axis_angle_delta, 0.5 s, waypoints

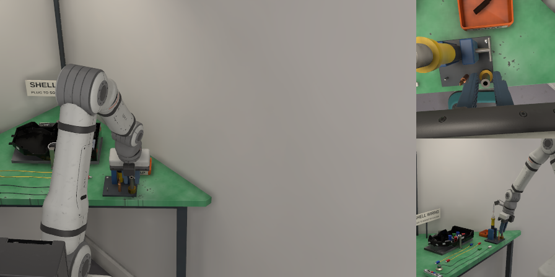R 519 -95 57, 24 2 -97, 6 -100 0, 21. Camera -994 -341 1409, 79 1 -62, 4 -100 3

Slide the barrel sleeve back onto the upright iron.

position: -0.1 0.0 -1.2; rotation: -0.40 -0.92 -0.03 0.1; gripper: 0.0
